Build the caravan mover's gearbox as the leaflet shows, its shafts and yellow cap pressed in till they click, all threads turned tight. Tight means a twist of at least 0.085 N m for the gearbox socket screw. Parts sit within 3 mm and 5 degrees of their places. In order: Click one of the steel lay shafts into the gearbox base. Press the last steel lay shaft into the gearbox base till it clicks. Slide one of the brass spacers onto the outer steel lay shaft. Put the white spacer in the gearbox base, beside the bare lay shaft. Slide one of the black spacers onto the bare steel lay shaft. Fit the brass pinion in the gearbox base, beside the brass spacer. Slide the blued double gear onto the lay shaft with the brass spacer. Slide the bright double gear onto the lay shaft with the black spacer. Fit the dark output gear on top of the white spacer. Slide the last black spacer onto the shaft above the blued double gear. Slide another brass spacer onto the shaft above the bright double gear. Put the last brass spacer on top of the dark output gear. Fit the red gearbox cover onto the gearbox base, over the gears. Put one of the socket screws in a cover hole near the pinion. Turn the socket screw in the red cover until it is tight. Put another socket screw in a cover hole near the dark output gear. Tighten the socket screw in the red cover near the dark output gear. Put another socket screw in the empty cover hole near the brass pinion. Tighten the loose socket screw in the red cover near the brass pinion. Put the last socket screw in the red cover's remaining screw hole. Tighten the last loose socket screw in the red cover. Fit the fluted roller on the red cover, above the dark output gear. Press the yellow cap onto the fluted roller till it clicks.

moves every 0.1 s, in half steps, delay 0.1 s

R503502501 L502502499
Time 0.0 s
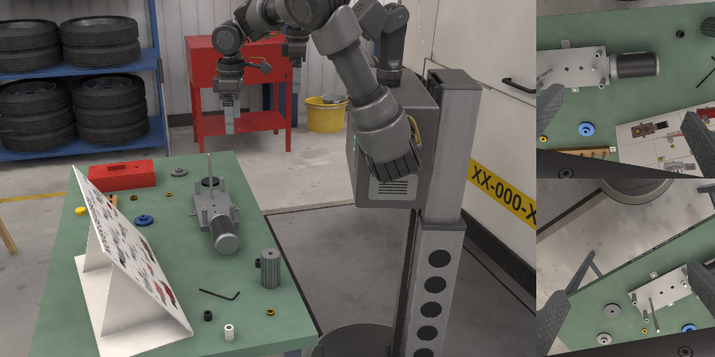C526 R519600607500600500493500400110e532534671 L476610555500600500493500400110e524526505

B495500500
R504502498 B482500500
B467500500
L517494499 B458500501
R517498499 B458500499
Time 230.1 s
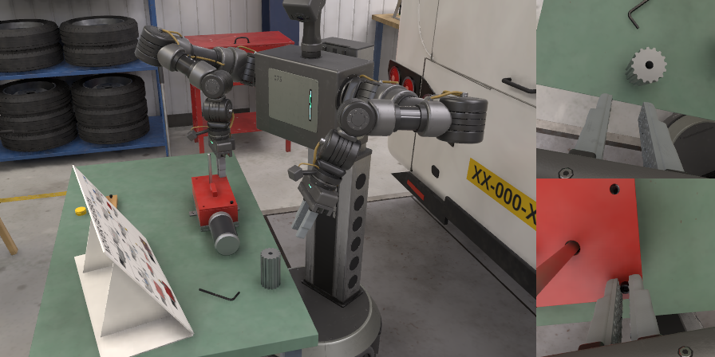C526 R461676617500600500473500596008e414578643 L515656500459591490476500597026e605592514

R501500502500468500500
R501502502500462500500
R501502502500462500500
R503502501500458500500
R503500501500432500500e498502501
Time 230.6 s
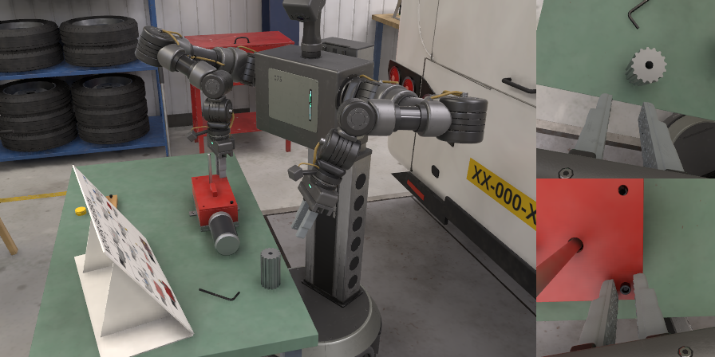C526 R460676617500600500455500589016e414578643 L515656500459591490476500597026e605592514

R503500501500402500500
R501500502500388500500e497500503
R502502504500388500500
R501502502500388500500
R503502501500402500483
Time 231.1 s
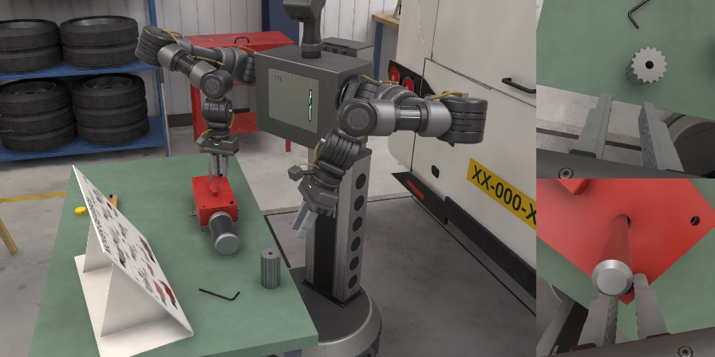C526 R460675617500600500403500525016e414578643 L515656500459591490476500597026e605592514

R503500501500480500500e496502502
R503500501497564499500
R501500502498606501500e497498503
R501500502500614500500
R501500502500614500500
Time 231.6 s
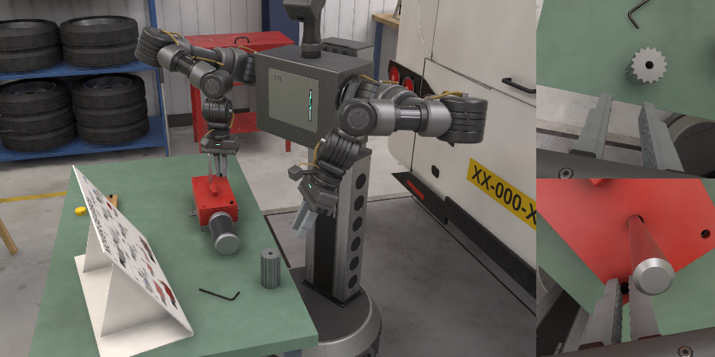C526 R460676616500600500404500528008e414578643 L515656500459591490476500597026e605592514

R501500502500614500500e499500503
R501500502500614500500
R501500502500598500510
R503500501500522500509
R503500501500438500500e500500500
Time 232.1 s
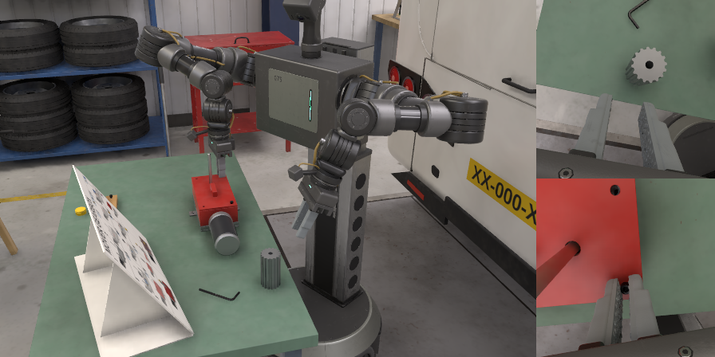C526 R460676617500600500472500596008e414578643 L515656500459591490476500597026e605592514

R501500502500394500500
R501502502500386500500
R502502504500386500500
R502500504500388500500e500502500
R503500501498386501500
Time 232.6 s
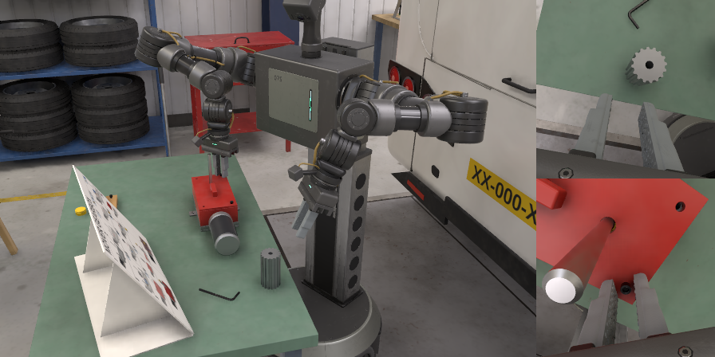C526 R460676617500600500411500545017e413578643 L515656500459591490476500597026e605592514

R503500501498394501500
R501502502500432500500
R501502502500476500500
hold
hold
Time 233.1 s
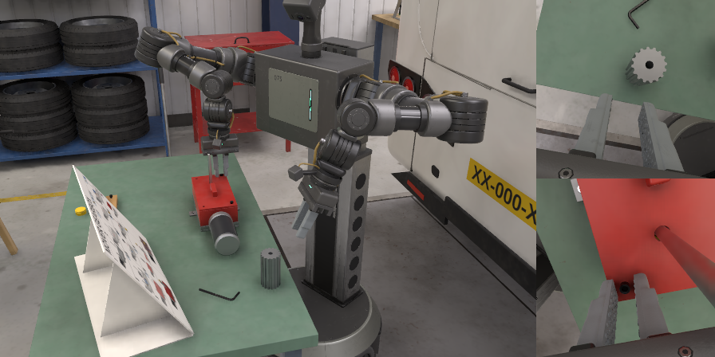C526 R460676616500600500403500475017e413578643 L515656500459591490476500597026e605592514

R503500501500546500482e501498502
R503500501500594500500
R501500502500612500500
R501502502500612500500e498502501
R501502502500614500500
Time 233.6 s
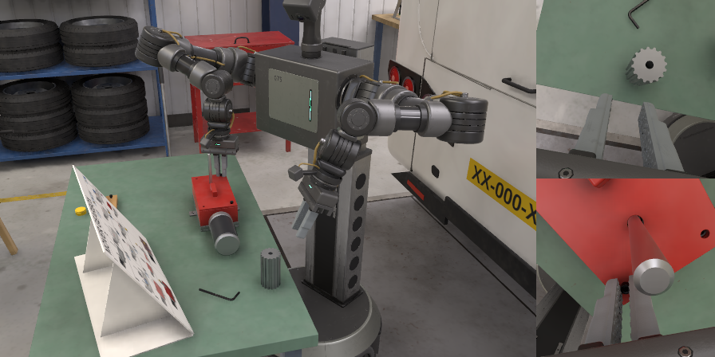C526 R460675616500600500404500528009e414578643 L515656500459591490476500597026e605592514

R501502502500614500500
R501502502500614500500e498502501
R503502501500596500510
R503502501500520500508
R503502501500438500500
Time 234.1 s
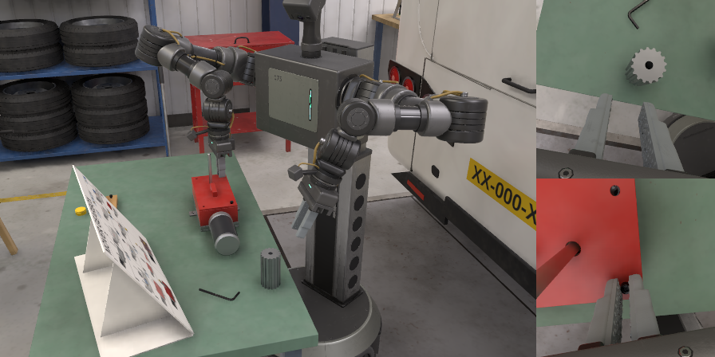C526 R460676616500600500472500596012e414577643 L515656500459591490477500597026e605592514

R502500504500396500500e497502503
R502500504500386500500
R501500502500386500500
R501500502500386500500e496504502
R501502502500386500500
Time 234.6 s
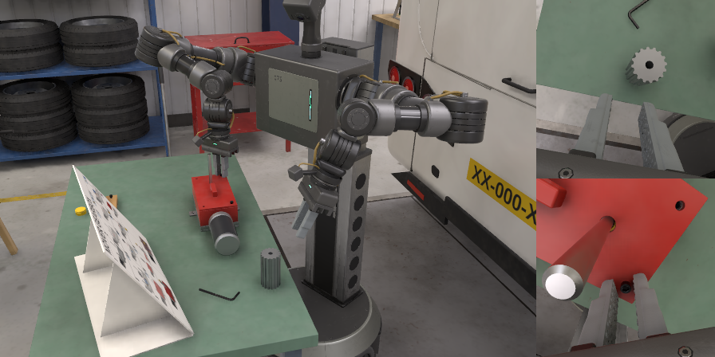C526 R460675617500600500411500546017e414578643 L515656500459591490476500597026e605592514

R503502501498402501483
R503502501498480501500
R501500502500562500500e499500503
R501500502500606500500
R501500502500610500500
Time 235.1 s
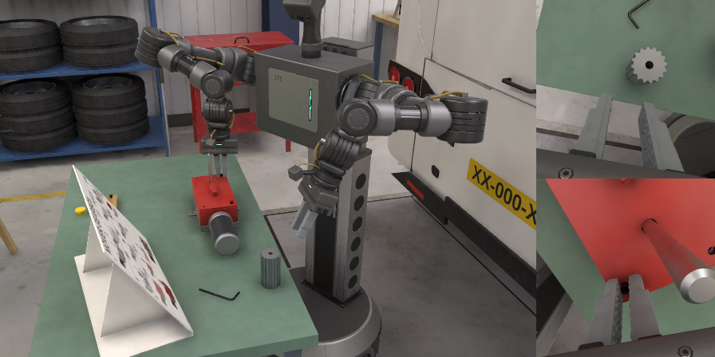C526 R460676616500600500400500507008e414578643 L515656500459591490476500597026e605592514

R501500502500582500500e499500503
R501500502500554500500
R501500502500540500500
R501500502500538500500
R501500502500536500500
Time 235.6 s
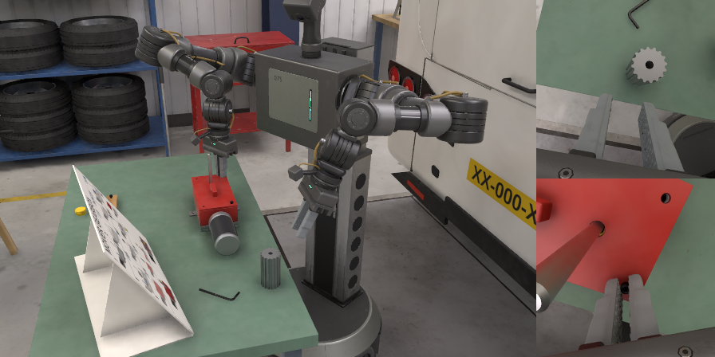C526 R460676616500600500428500570008e414578643 L515656500459591490476500597026e605592514

R501500502500542500500
R501500502500568500500
R503500501500580500510e500500500
R503500501500516500509
R503500501500438500500
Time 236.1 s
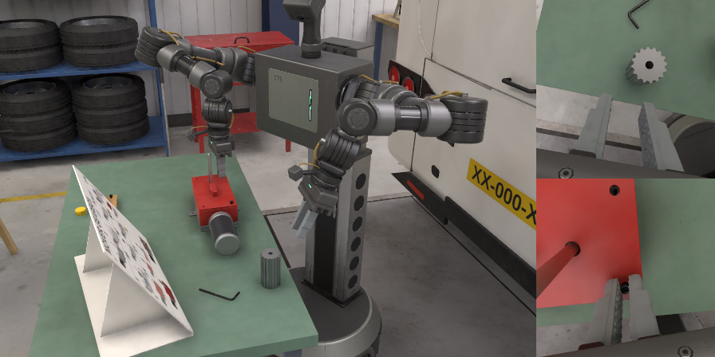C526 R460676617500600500472500596008e414578643 L515656500459591490476500597026e605592514

R503500501500396500500
R501502502498386501500e501500502
R501502502498386501500
R502500504500386500500
R503500503500386500500
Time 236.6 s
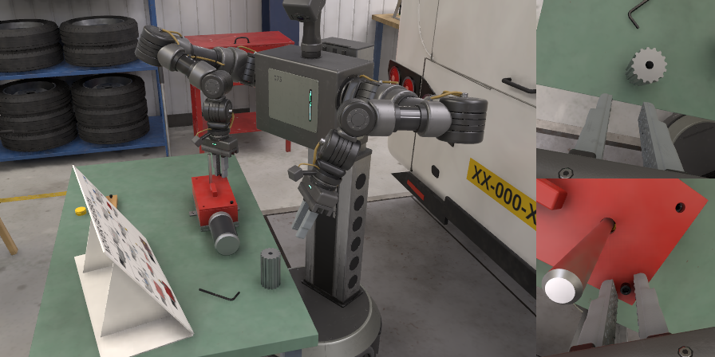C526 R460676616500600500411500545017e414578643 L515656500459591490476500597026e605592514

R501500502500402500482
R501502502500480500500e498502501
R501502502500564500500
R503500501500604500500
R501500502500612500500e501502502
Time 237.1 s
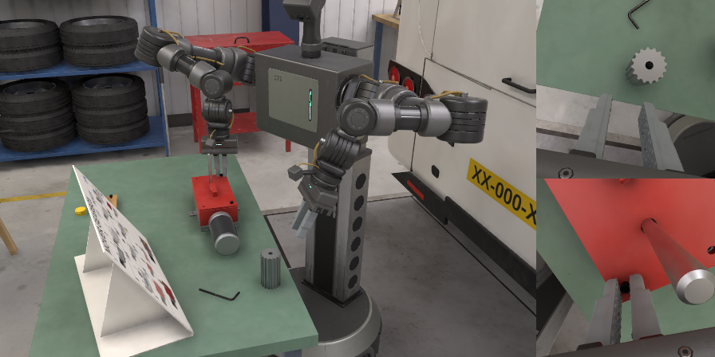C526 R461676617500600500400500508008e414578643 L515656500459591490476500597026e605592514

R501500502500614500500
R501500502501614502500
R501500502501612502500e502498499
R501500502500598500510
R501500502500520500509
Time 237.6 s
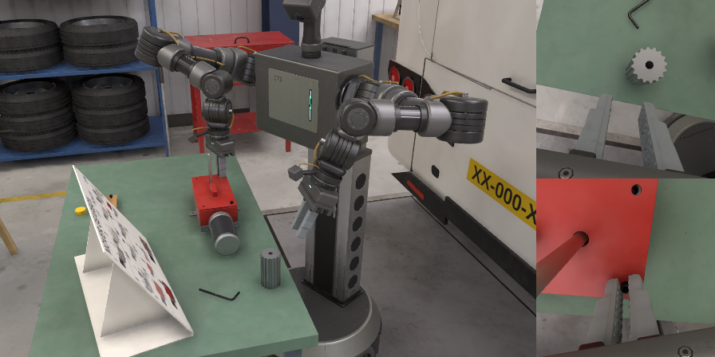C526 R460676617500600500457500590008e414578643 L515656500459591490476500597026e605592514

R501500502500438500500
R503502501500394500500
R503502501498386501500e500498500
R503500501498386501500
R502500504500388500500
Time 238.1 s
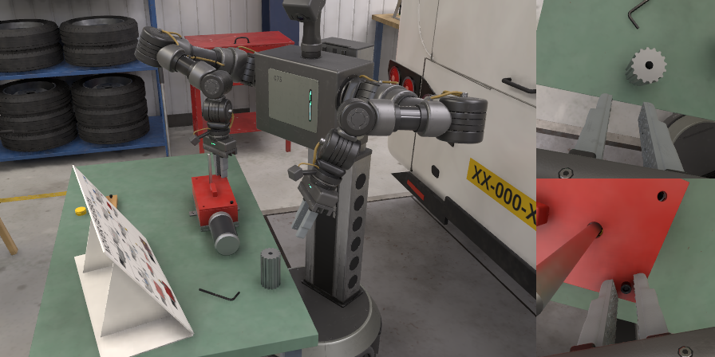C526 R460676616500600500422500562017e414578643 L514656500459591490476500597026e605592514

R502502504500388500500
R501502502500402500483
R501502502500480500500
R503500501500562500500e501496502
R501500502498604501500
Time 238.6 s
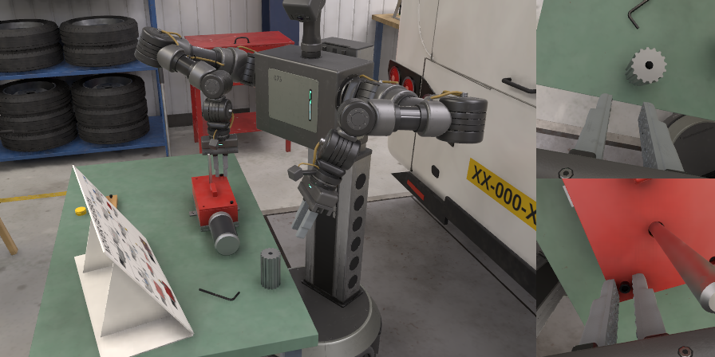C526 R460676617501600500400501491009e413579643 L515656500459591490476500597026e605592514

R501500502499614503500
R501500502500614500500
R501500502500614500500
R501500502500612500500e501496502
R501500502500598500510
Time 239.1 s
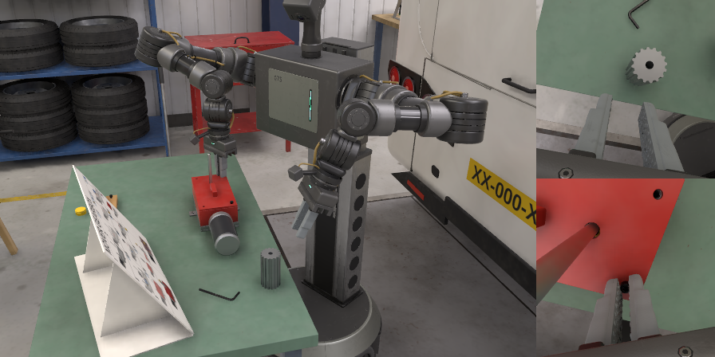C526 R461676617500600500439500579008e413578643 L515656500459591490476500597026e605592514

R501500502500522500508
R501500502500436500500
R501500502500394500500
R503502501501388502500e499500498
R503502501501388502500
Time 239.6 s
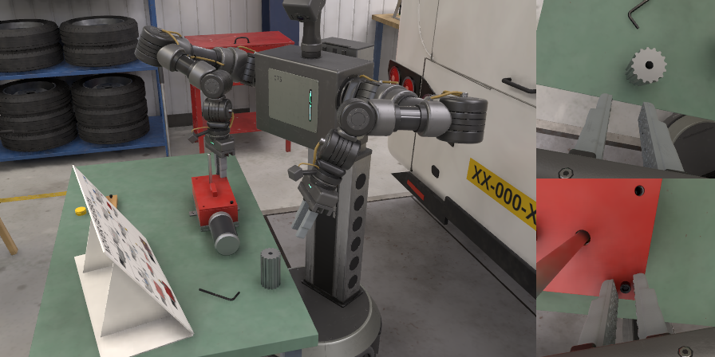C526 R460675617500600500437501577016e413578644 L515656500459591490476500597026e605592514

R503500501500384500500
R501500502499386498500
R499502503500402500483e496502502
R502502504500480500500
R503500501498564501500
